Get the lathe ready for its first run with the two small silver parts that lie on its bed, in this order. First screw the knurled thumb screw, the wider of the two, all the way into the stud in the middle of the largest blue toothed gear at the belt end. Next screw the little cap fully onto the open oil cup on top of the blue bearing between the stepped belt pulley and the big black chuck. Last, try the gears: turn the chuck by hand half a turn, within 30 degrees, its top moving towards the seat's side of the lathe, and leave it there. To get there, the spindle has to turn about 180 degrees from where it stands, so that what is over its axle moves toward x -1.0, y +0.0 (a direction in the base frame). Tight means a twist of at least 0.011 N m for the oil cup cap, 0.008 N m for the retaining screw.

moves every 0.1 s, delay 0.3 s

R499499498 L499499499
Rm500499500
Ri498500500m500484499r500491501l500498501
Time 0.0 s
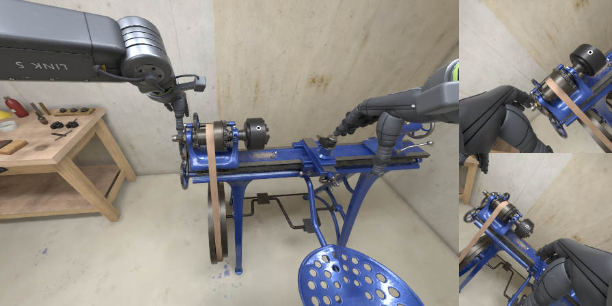C542 R555546302500600500493500600081t513490603i518589604m503590605r489590602l476588586e613509228 L470559343500600500507500400081t513510603i518411604m503410605r489410602l476412586e410505275

Ri496500500m500463488r500464495l502480506
R500500499i496500500m501453468r502446473l505455497
Ri497500500m502464463r502456456l506448473 L500500498
Rm501484473l504467460
Rm501496488l502489468
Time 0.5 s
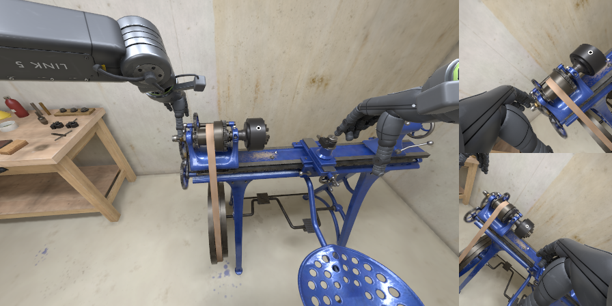C542 R555546302500600500493500600069t513490603i514589604m504553593r489554597l478566591e613509228 L470559343500600500507500400081t513510603i518411604m503410605r489410602l476412586e410505275

Rm500498494l500500488
Rm500499496r500500498l501500498
Rm500500497r500500498l500500498 Lm500501500
Li498500500m500516499r500509501l500502501
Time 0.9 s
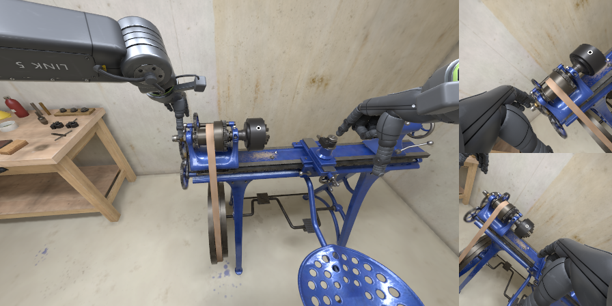C542 R555547302500600500493500600061t513489603i513589604m505537565r491533559l482532552e613509228 L470559343500600500507500400081t513510603i518411604m503411605r489410602l476412586e410505275

Rr500500498 Li497500500m500537488r500536496l502520506
Li496500500m501547468r502554473l505545497
Li497500500m502536463r502545457l506552473
Rr500501499 Lm501516473r502521461l504534460
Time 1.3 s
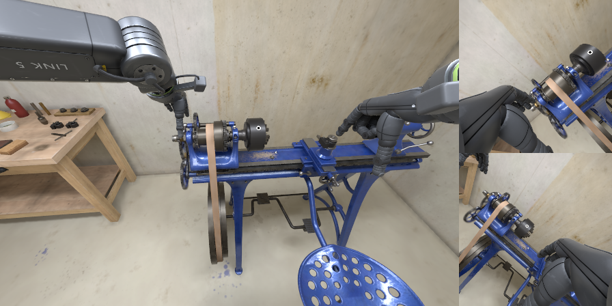C542 R555547302500600500493500600061t513489603i513589604m505537562r491533557l482532551e613509228 L470559343500600500507500400078t513510603i516411604m503428603r489423603l477417588e410505275

Li499500500m501504488
Lm500501494l500500488
Lm500500496r500500498l501500497
R498499499500500501500 Lm500500497r500500498l501500498
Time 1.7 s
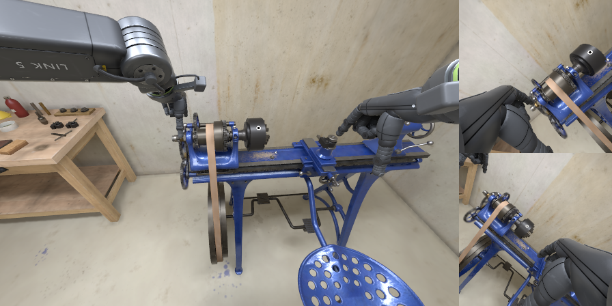C542 R555547302500600500493500600061t513489603i513589604m505537562r491534556l482532550e613509228 L470559343500600500507500400061t513511603i513411604m505463567r491467559l482468555e410505275

R497498499499502506500
R493495500498504516500e506508499
R489490501496508528500e510515497 Lr500499499
R486482504494511541500e514522496 Ll500499499
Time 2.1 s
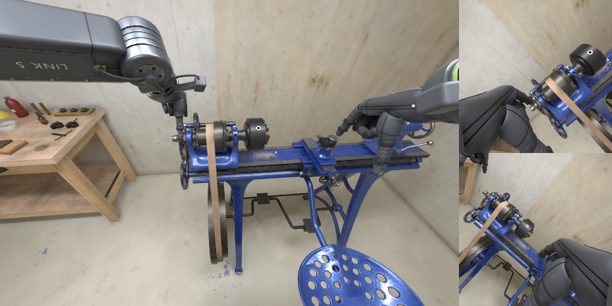C542 R554546302498600499493500600061t513489603i513589604m505537562r491534556l482532550e613509228 L470559343500600500507500400061t513511603i513411604m505463563r491467557l483468551e410505275

R484472507491514554500e518531498
R485458512488516566500e521538501
R491444519483518578500e523546506
R504430528477519588500e522550512
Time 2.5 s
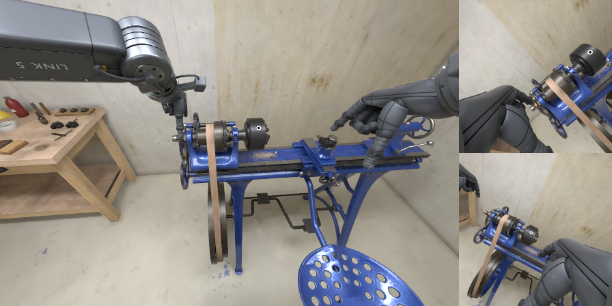C542 R549541304458591496503506600061t513489603i513589604m505537562r491534556l482532550e617516227 L470559343500600500507500400061t513511603i513411604m505463563r492466556l482467550e410505275

R522422538470518597500e520555521
R543421552462516603500e517556529
R563432568454512608500e513556539
R579452585447508611500e507551549
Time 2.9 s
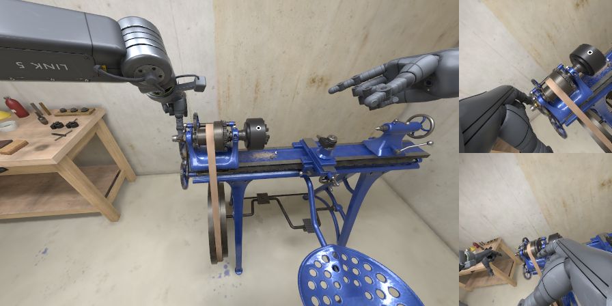C542 R547518312401516499505535594061t513489603i513589604m505537562r491534556l482532550e624532230 L470559343500600500507500400061t513511603i513411604m505463563r492466556l482467550e410505275

R584476597442503610500e500543555
R580496600442500605500e494531557 Le500501501
R571508593444498599500
R556513578446497591500
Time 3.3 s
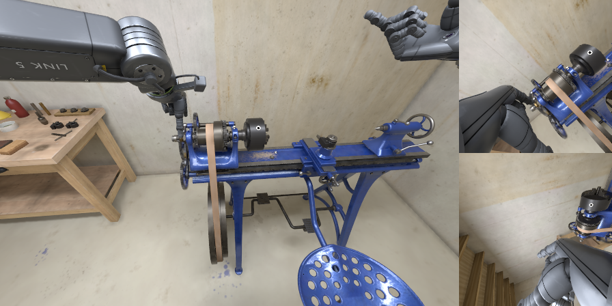C542 R572495338452418532450555567061t513489603i513589604m505537562r491534556l482532550e627549244 L470559343500600500507500400061t513511603i513411604m505463563r492466556l482467550e410505275

R540516561448495584500
R522519547449493577500e485487539 Le501500501
R500526538447491572500e482481540
R475534532442490568500e478474541
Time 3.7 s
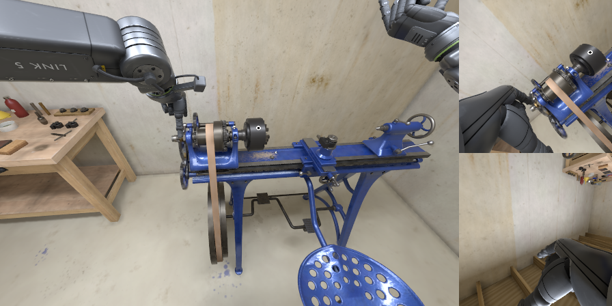C543 R597500368534448579410506542061t513489603i513589604m505537562r491534556l482532550e624553260 L470559343500600500507500400061t513511603i513411604m505463563r492466556l482467550e410505274

R452543527437491562500e470468548
R436548521435496553500e463463548
R433547512438502540500e458461547
R441540503444509527500e457462539
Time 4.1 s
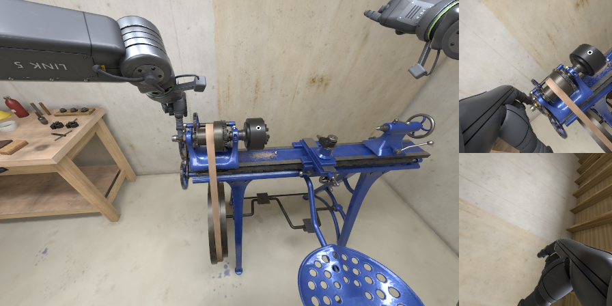C542 R594514382532536588420461545061t513489603i513589604m505537562r491534556l482532550e618546274 L470559343500600500507500400061t513511603i513411604m505463563r492466556l482467550e410505275

R453531496452513517500e458465532
R465521491461514510500e462470525
R475513490471514505500e468476518
R484507491480511503500e476482513
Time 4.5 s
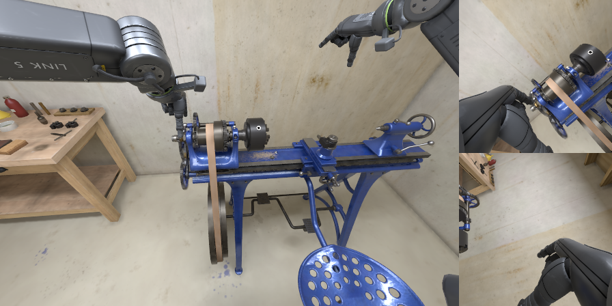C543 R573531383510590543439472574061t513489603i513589604m505537562r491534556l482532550e605534287 L470559342500600500507500400061t513511603i513411604m505463563r492466556l482467550e410504274

R490503494488508501500
hold
hold
hold
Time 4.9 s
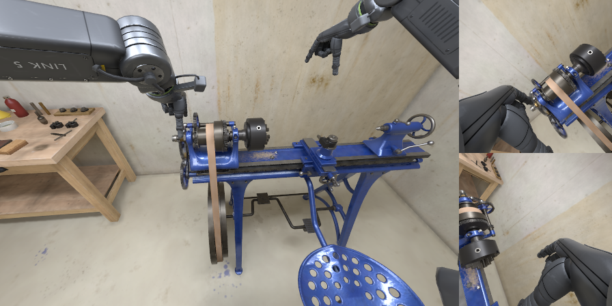C543 R567535380508599515450491586061t513489603i513589604m505537562r491534556l482532550e597527292 L470559342500600500507500400061t513511603i513411604m505463563r492466556l482467550e410504274

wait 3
R499499497
R498498497
hold
hold
R499499498
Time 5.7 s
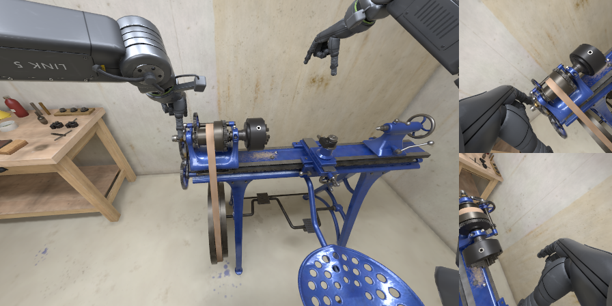C543 R566535380509599513452493587061t513489603i513589604m505537562r491534556l482532550e596526292 L470559342500600500507500400061t513511603i513411604m505463563r492466556l482467550e410504274

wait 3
L500499499500499499500
L501499499500497496500
L504500499500494491500
L508500499499491485500e498501500
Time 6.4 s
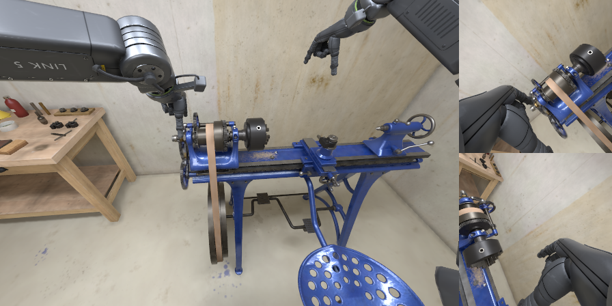C543 R566534380509599513452493587061t513489603i513589604m505537562r491534556l482532550e596526292 L470559342500600500507500400061t513511603i513411604m505463563r492466556l482467550e410504274

R499499498 L511499499499487480500e498501499
L514498499498483475500e497501499
L516496499496479470500e496502499
L518494500494475464500e495503499
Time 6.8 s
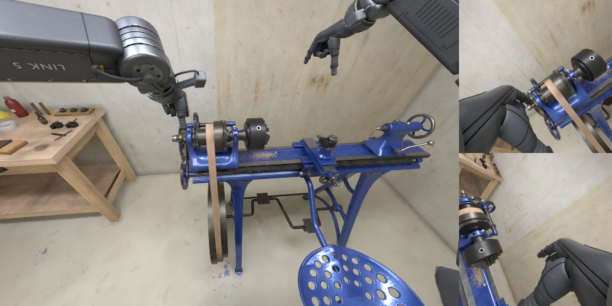C543 R566535380509599513452493587061t513489603i513589604m505537562r491534556l482532550e596526292 L473559343514599499516497401061t513511603i513411604m505463563r492466556l482467550e409505274

L519492502492472460500e494504499
L519489503490468455500e493504498
L518485504487465451500e492505498
L516482505483462447500e491505498
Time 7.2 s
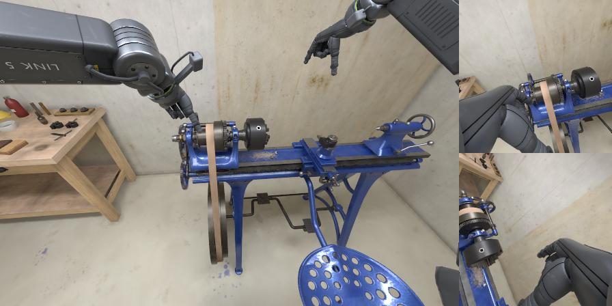C543 R566534380509599513452493587061t513489603i513589604m505537562r491534556l482532550e596526292 L480557343550587502538481410061t513511603i513411604m505463562r492466556l482467550e408505273

L513479507479460444500e491505498
L509476508474459441500e491506497
L505474510470458438500e491506497
L500473511466458435500e490507497
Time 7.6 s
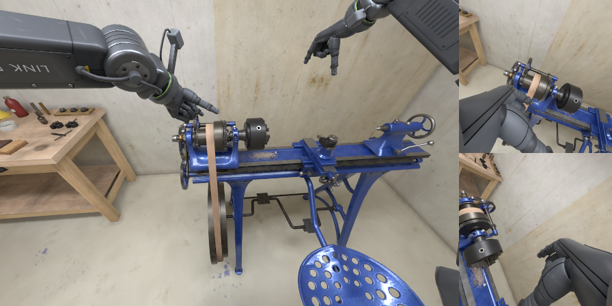C543 R566535380509599513452493587061t513489603i513589604m505537562r491534556l482532550e596526292 L488551346586547520548440436061t513511603i513411604m505463562r492466556l482467550e405507272

L495474512463458433500e489507497
L491476511459460431500e489507496
L488477511456463430500e489508497
L485478510454466428500e489508496
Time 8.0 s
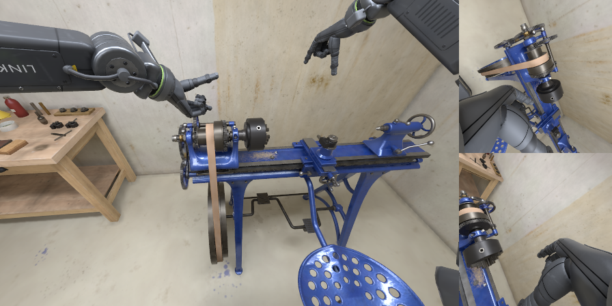C543 R566534380509599513452493587061t513489603i513589604m505537562r491534556l482532550e596526292 L489540351583497556507402483061t513511603i513411604m505463562r492466556l482467550e402508270

L482480510453470427500
L481481509453473426500
L480482508454477425500e490509497
L479482507456481426500e490508496
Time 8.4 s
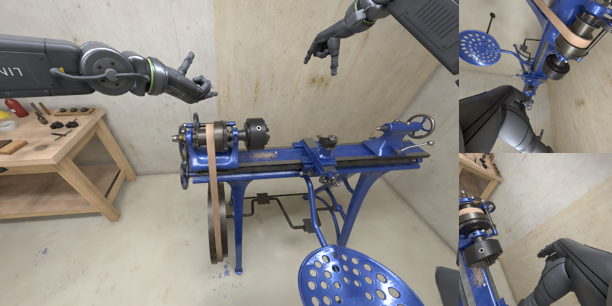C543 R566535380509599513452493587061t513489603i513589604m505537562r491534556l482532550e596526292 L483532356541484590431430519061t513511603i513411604m505463562r492466556l482467550e398510269

L479481506459485426500e491508496
L478481505462489428500e491508497
L477480505466491429500e492508497
L476480505470494432500e492507497
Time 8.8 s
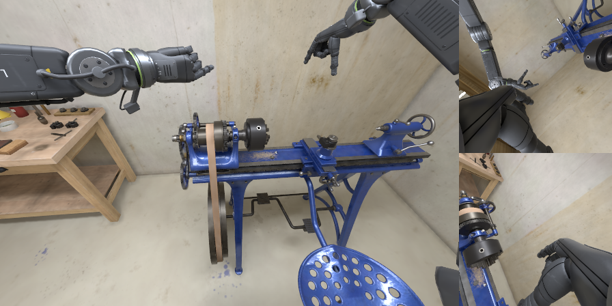C543 R566534380509599513452493587061t513489603i513589604m505537562r491534556l482532550e596526292 L475527360515513598402516512061t513511603i513411604m505463562r492466556l482467550e395512267

L475481504474496435500e493507497
L475482504478498439500e494506498
L474483503482499444500e495506498
L475484502485499449500e495505498
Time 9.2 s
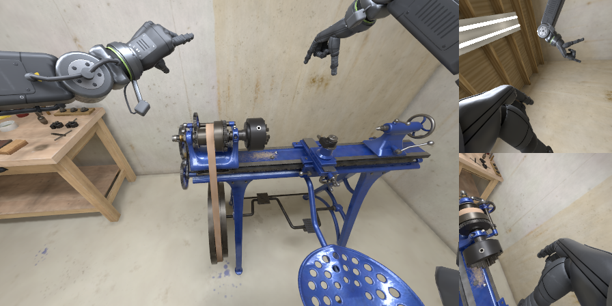C543 R566534380509599513452493587061t513489603i513589604m505537562r491534556l482532550e596526292 L468522362526534590443581486061t513511603i513411604m505463562r492466556l482467550e392514265

L476485501488500455500e496504499
L478488501491500461500e497503499
L480490501494500467500e498503500
L483492500496500474500e499502500
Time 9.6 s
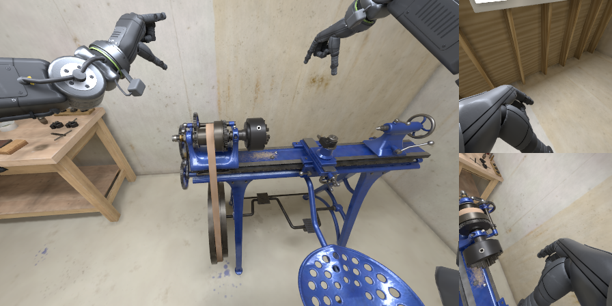C543 R566534380509599513452493587061t513489603i513589604m505537562r491534556l482532550e596526292 L461516363546530584498594467061t513511603i513411604m505463562r492466556l482467550e390516264

L487494500497500480500e499502501
L492496499498500487500e500501501
hold
hold
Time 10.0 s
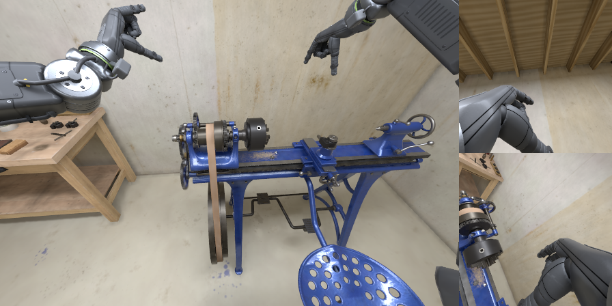C543 R566534380509599513452493587061t513489603i513589604m505537562r491534556l482532550e596526292 L455513364554519582529587461061t513511603i513411604m505463562r492466556l482467550e389517263

hold
L500499498
hold
hold
hold
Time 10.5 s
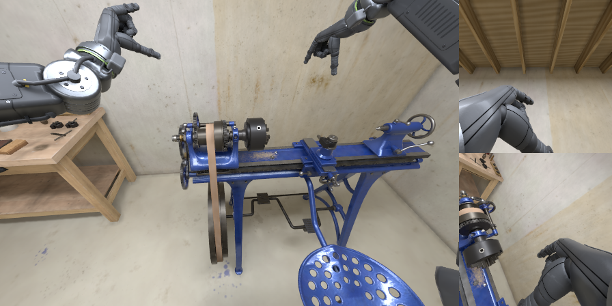C543 R566534380509599513452493587061t513489603i513589604m505537562r491534556l482532550e596526292 L454513364555517582534585460061t513511603i513411604m505463562r492466556l482467550e389517263

hold
L500498497
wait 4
R500500498 L499500498
R500503498e498504502 L499504498e500504502
R500508498e497509502 L500509498e501509502
R500514498e497515502 L500514498e501515502
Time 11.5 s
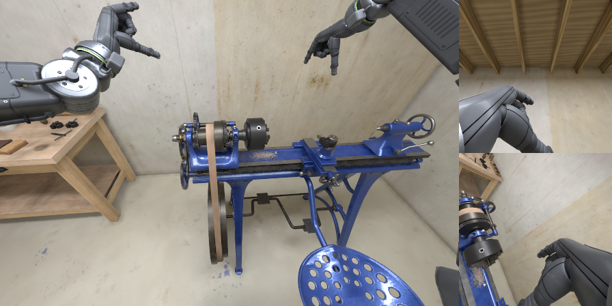C543 R566534380509599513452493587061t513489603i513589604m505537562r491534556l482532550e596526292 L454512363555517582534585460061t513511603i513411604m505463562r492466556l482467550e389516263

R500520499e497521502 L500519499e501521502
R499525499e498525502 L500525499e500526502
R499531499e500529502 L500531499e500530503
R500532498e500530501 L500532498e500531503
